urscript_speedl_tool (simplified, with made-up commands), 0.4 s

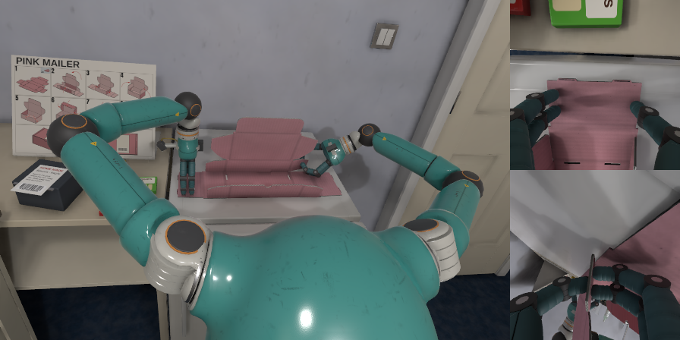R 216 598 947, -81 58 -1, 37 51 -78, 0, tips 0 -13 128, 12 5 131, -12 2 129. L -134 608 832, 1 100 -1, -13 1 99, 90, tips 0 54 146, 12 -54 147, -12 -52 147. Base. Camera 627, 6 55 83, 99 -11 0

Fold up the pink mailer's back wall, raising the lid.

right: speedl(in_tool([-0.012, 0.005, 0.001, -0.05, 0.35, -0.99]), a=5)
right: rq_move(255)
right: set_thumb([0.000, -0.001, 0.003])
right: set_index([0.000, 0.000, -0.002])
right: set_middle([0.000, 0.000, 0.000])
left: speedl(in_tool([0.000, 0.000, 0.000, 0.00, 0.00, 0.00]), a=5)
left: rq_move(77)
left: set_thumb([0.000, 0.000, 0.000])
left: set_index([0.000, 0.002, 0.002])
left: set_middle([0.000, 0.000, 0.000])
set_base([0.000, 0.000, 0.000])
